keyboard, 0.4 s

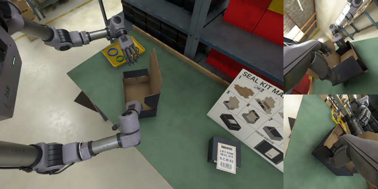R -84 781 358, 20 98 9, -20 -5 98, 4, tips 15 37 124, 21 56 125, 5 56 125, -11 55 121, -29 54 109. L -110 679 648, 31 85 -42, -21 49 84, 75, tips 15 -2 124, 25 -91 125, 5 -92 125, -15 -92 121, -37 -92 108. Base. Camera 841, -5 85 52, 100 6 0

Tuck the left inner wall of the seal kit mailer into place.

R> x4 L> d11 f41 s3 k3 e3 l1 z10 thumb 0 5 0 index 0 -5 0 middle 0 -5 0 ring -1 -6 0 little 0 -3 -1
